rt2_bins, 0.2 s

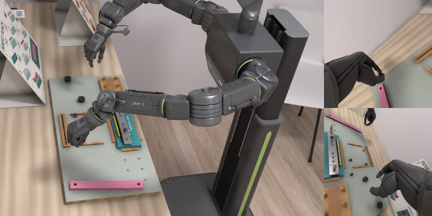R 534 -201 173, 0 0 -100, 77 64 0, 18, tips 13 18 104, 13 61 105, 5 37 62, -8 34 56, -18 33 50. L 656 194 137, 1 0 -100, -100 0 -1, 3, tips 13 -28 104, 13 -49 105, 5 -37 59, -8 -34 53, -18 -34 47. Base. Camera 827 1305 1208, -29 -73 -62, -96 26 14

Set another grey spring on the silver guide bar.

0 128 128 128 128 128 128 199 128 128 128 128 128 128 128 128 128 128 128 128 128 128 128 100 107 132 128 128 128 255 128 128 128 128 128 128 128 128 128 128 128 128 128 128 128 128 128 128
